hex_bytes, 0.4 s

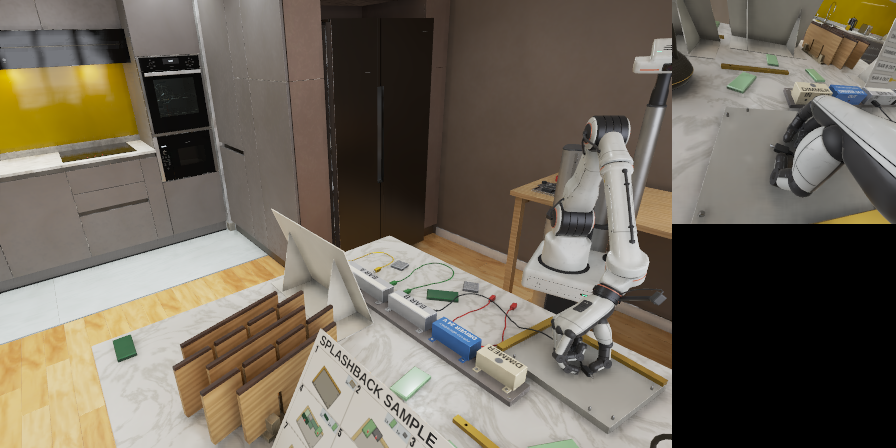R 585 776 793, 2 94 -34, -100 -1 -8, 12, tips 25 43 154, 25 91 156, 9 62 105, -14 57 94, -30 56 85. Base. Camera 795, -2 40 92, 100 4 0

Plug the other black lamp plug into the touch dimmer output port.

8178047C5800800800F3A80283F7F68067B880C800800800800800800800800800800800800
